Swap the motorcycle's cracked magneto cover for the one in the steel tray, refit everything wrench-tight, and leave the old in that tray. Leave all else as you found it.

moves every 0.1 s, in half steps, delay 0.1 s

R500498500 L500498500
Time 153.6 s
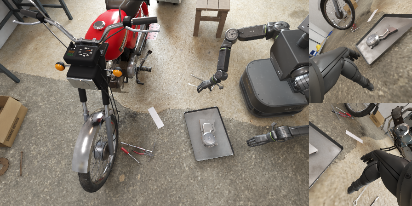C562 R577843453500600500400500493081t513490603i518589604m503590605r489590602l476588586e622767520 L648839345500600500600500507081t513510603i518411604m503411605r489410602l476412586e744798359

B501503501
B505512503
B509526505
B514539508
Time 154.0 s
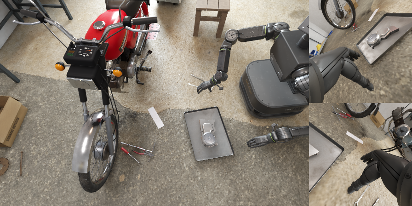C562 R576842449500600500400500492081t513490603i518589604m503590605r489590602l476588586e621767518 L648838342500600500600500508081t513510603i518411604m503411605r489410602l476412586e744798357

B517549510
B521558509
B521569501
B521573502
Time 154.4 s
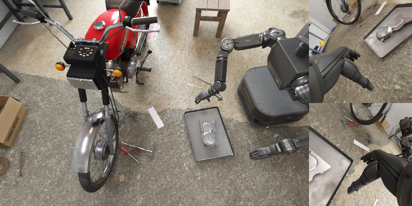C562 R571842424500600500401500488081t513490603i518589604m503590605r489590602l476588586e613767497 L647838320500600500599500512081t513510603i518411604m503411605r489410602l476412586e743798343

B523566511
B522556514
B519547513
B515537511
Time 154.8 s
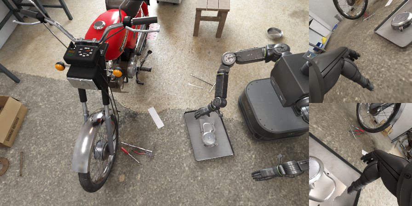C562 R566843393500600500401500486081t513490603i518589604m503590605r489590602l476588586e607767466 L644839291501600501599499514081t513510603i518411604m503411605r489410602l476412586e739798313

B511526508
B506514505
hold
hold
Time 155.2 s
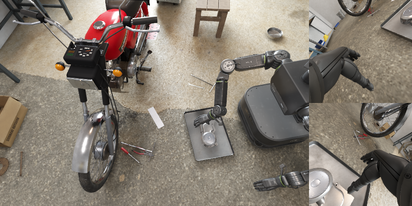C562 R564843380500600500401500484081t513490603i518589604m503590605r489590602l476588586e603767451 L644839279500600501599499516081t513510603i518411604m503411605r489410602l476412586e738798301

hold
hold
hold
hold
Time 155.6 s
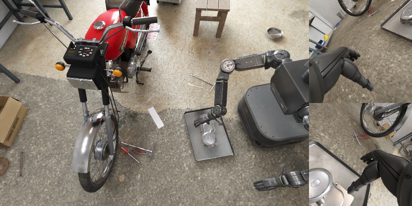C562 R564843380500600500401500484081t513490603i518589604m503590605r489590602l476588586e603767452 L644839280500600500599499516081t513510603i518411604m503411605r489410602l476412586e738798301

hold
hold
R500508500e500510500 L500508500e500510500
R500524500e500526500 L500524500e500526500
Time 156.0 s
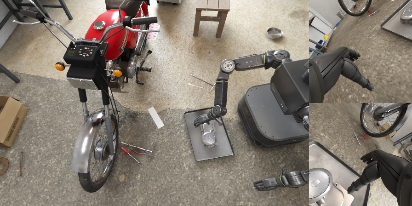C562 R564843380500600500401500484081t513490603i518589604m503590605r489590602l476588586e603767451 L644839280500600500599499516081t513510603i518411604m503411605r489410602l476412586e738798301

R500544500e500544500 L500544500e500542500
R500556500e501554498 L502554501e499552502
R502558501e501556498 L502558501e499554502
R502550501e500552500 L502550501e500552500
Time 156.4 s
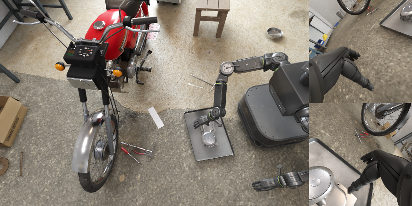C562 R564850380500600500401500484081t513490603i518589604m503590605r489590602l476588586e603773451 L644846280500600500599499516081t513510603i518411604m503411605r489410602l476412586e738803301

R500534500e499540502 L500534500e500544497
hold
hold
hold
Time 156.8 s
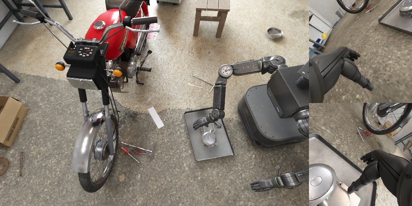C562 R564856380500600500401500484081t513490603i518589604m503590605r489590602l476588586e603781451 L644852280500600500599499516081t513510603i518411604m503411605r489410602l476412586e738811301

hold
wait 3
Li501500500r500507501l500501501
Lm501500500r500532497l501517506
Li502500500m502500500r501553476l505544499
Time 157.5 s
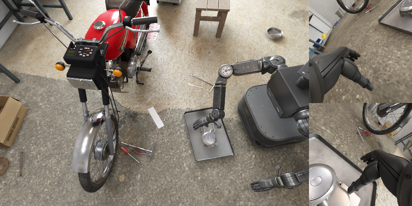C562 R564856380500600500401500484081t513490603i518589604m503590605r489590602l476588586e603781451 L644852280500600500599499516081t513510603i518411604m503411605r489414603l476413586e738811301

Lr502547460l506553476
Lr501524458l504536460
Lr501504475
Lr500500493
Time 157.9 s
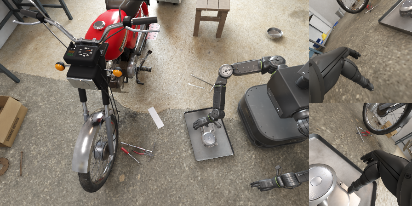C562 R564856380500600500401500484081t513490603i518589604m503590605r489590602l476588586e603781451 L644852280500600500599499516081t513510603i520411604m505411605r491467561l482469560e738811301

Lr500500498l501500497
Lr500500498l501500498
Ri501500500r500493501l500499501 Lr500500498
Rm501500500r500468497l501483506 Ll500500499
Ri502500500m502500500r501447475l505456499 Ll500500499
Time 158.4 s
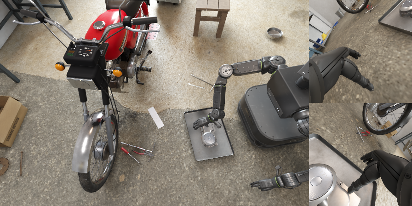C562 R564856380500600500401500484081t513490603i518589604m503590605r489586603l476587586e603781451 L644852280500600500599499516081t513511603i520411604m505411605r491466556l482468551e738811301

Rr502454458l506447476
Rr502476461l504464460
Rr501495479
Rr500500491
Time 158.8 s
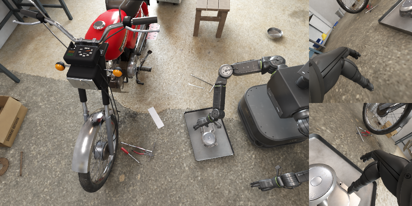C562 R564856380500600500401500484081t513490603i520589604m505590605r491533562l482531560e603781451 L644852280500600500599499516081t513511603i520411604m505411605r491467556l482468550e738811301

Rr500500495l501500496
R504500501498502496500t500505501i500492501m500494500l500500498 L499500502500502500500t500495501i500508501m500506500
R511500499494506489500t500511501i500486501m500489500r500500498 L495500506499504502500t500489501i500514501m500511500
R523502499487510478500t500511501i500486501m500488500l500501499 L492500509499508502500t500489501i500514501m500512500
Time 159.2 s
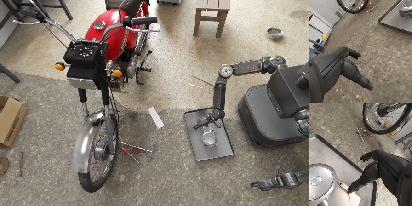C562 R564856380501600500401501484081t513490604i520587605m505588605r492533556l482532551e603781451 L644852280500600500599499516081t513510604i520413605m505412605r491467556l482468550e738811301

R531504495483514471500t500513500i500490500m500488500 L491500511499508502500t500487500i500510500m500512500
R537506495478516465500t500505500i500496500m500495500 L489500512499510502500t500495500i500504500m500505500
R539506495476518463500t500505500i500497500m500495500 L488502511499510502500t500495500i500503500m500505500
R541506496476518460500t500507500i500498500m500497500 L487502512499510502500t500493500i500502500m500503500
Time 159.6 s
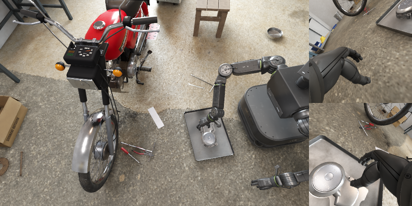C562 R570857379518598489402517492056t513504604i520572606m505574605r491533555l482533550e603782454 L642852281500600500599500510056t513495604i520428606m505426605r491467556l482468550e737811300

R541506496478520462500t501523497i499490499m500489498r500501498l500500498 L485502514496512502500t501477497i499510499m500511498r500499498l500499499
R539506495478520462500t500503500i500499500m500498500r500501500l501500500 L486502517496514502500t500497500i500501500m500502500r500499500l500499500
R539506495478520462500t500496500i500502500r500500501 L484504518496516502500t500504500i500498500
R535502493475520462500l500500501 L483504517497514503500r500500501l500500501
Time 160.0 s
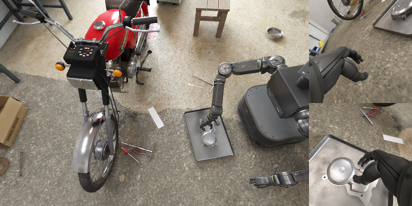C562 R577858378537589474407538500039t513516604i519567605m505568605r492534555l482533549e604785458 L640853284499600498600501503038t513484604i519433605m505432605r491466555l482467550e736811299

R532500494475520462500 L483504517497514503500
R527494494476522463500 L481502518499514502500
R525492493475522465500t500499500 L481502518499516502500t500501500
R522490493476524466500 L483502520497516503500
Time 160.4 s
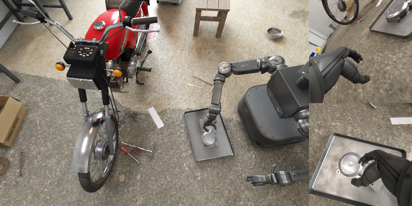C562 R583857376550575457418557504049t513509604i520570605m505570605r492534556l482533550e606789462 L636854287498600497600502494049t513491604i520430605m505430605r491466556l482467550e734811297

R518488492476524466500 L484504518497516503500
R514484491476526466500 L483504520497516503500
R511482491476526466500 L481502518497516503500
R509478489475528468500 L481502518497516503500
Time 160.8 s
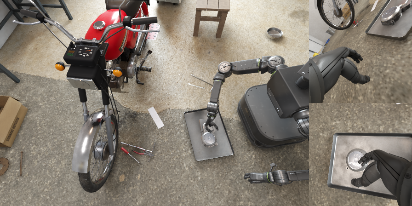C562 R586855374556559442430571506050t513508604i520570605m505570605r492534556l482533550e608793465 L634855289496600496599503486049t513492604i520430605m505430605r491466556l482467550e732810295

R506476490475528468500 L483502517497516503500
R505476491477528469500 L483504517497516503500
R501474493477528469500 L483504517497514503500
R498474493477530469500 L481504518499514502500
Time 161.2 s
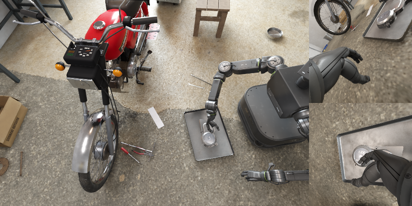C562 R587850371554537424448585505050t513508604i520571605m505570605r492534556l482533550e610796469 L630856292494600494597505476049t513492604i520430605m505430605r491466556l482467550e729810293

R495476496477530469500 L481502518497516500500
R493476496480530469500 L481502518496516502500
R490476499480532469500 L481502518497516503500
R486478501480532469500 L483502517497516503500
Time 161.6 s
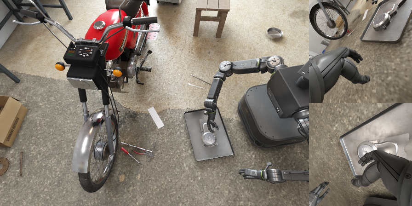C562 R586846370544518412465594501050t513508604i520571605m505570605r492534556l482533550e613799472 L627856295493600493594505467049t513492604i520430605m505430605r491466556l482467550e725810291

R482478503478534470500 L483504517497516503500
R479478506481534470500 L483502517497514503500
R475478507483534471500 L483504520497514503500
R472480510483534471500 L483502520497516503500
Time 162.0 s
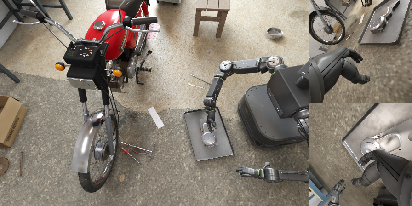C562 R582842370527501404482598496050t513508604i520571605m505570605r492534556l482533550e615802475 L624857298490599493591506459049t513492604i520430605m505430605r491466556l482467550e722809289

R470480511483534471500 L481504518497516503500
R467482514483534471500 L483502517499516502500
R467480514483536471500 L483504517499516502500
R467484516484536470500 L483502517497516503500
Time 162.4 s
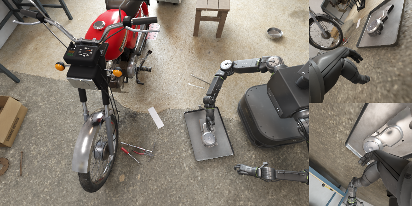C562 R577838372509489401496599489050t513508604i520571605m505570605r492534556l482533550e617804478 L621858301489599492587506451049t513492604i520430605m505430605r491466556l482467550e718810287

R469484518484536470500 L481502518496516502500
R466488521485536471500 L483502520496514502500
R467490522485536471500 L481502518497514503500
R474494520490528475500 L485502514499512502500
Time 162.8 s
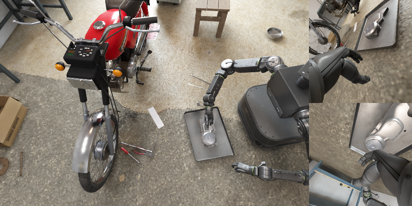C562 R570835375483480404511597478050t513508604i520571605m505570605r492534556l482533550e619805480 L617859304487599491582506443049t513492604i520430605m505430605r491466556l482467550e714810286

R485496514493518483500 L492502509499508502500
hold
hold
hold
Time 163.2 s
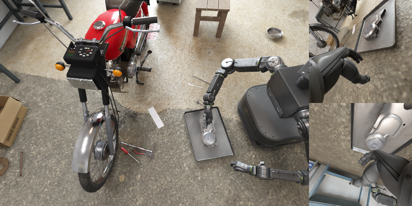C562 R567835377471479407518595473050t513508604i520571605m505570605r492534556l482533550e620804482 L616859306486599491579506439049t513492604i520430605m505430605r491466556l482467550e712810286

hold
hold
L499498502
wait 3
R491498511497512492500 L495498506500506500500
R480500523493522481500 L489500512499510502500
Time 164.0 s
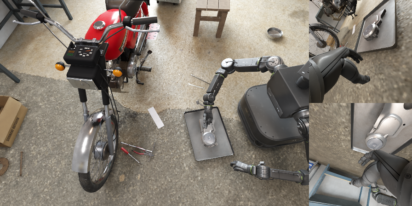C562 R567835377471479407518595473050t513508604i520571605m505570605r492534556l482533550e620804482 L616859306486599491579506439049t513492604i520430605m505430605r491466556l482467550e712810286

R471504533490532472500 L484502515497514503500
R469508539491534468500 L483504517497516503500
R467510540491536468500 L481504518497516503500
R469508542491536468500 L481502518497516503500
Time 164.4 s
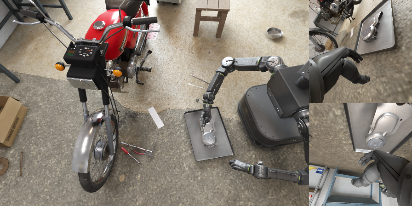C562 R562836382454480413526590466050t513508604i520571605m505570605r492534556l482533550e620803485 L614860308484598491574506433049t513492604i520430605m505430605r491466556l482467550e709811285

R469510542491536468500 L483504520499516502500
R469510542492536469500 L484502518499516502500
R472512542492536469500 L483502517497516503500
R473512543494534468500 L483502517497514503500
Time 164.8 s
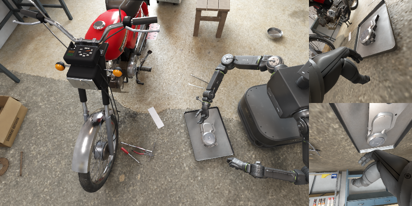C562 R555838390432488428534582454050t513508604i520571605m505570605r492534556l482533550e620799487 L610861312482598492567506426049t513492604i520430605m505430605r491466556l482467550e705813286

R479514543492534467500 L481504518497514503500
R482516542493534465500 L481504518496514502500
R487520545493534465500 L481504518496516502500
R492522546493532465500 L483502517497516503500
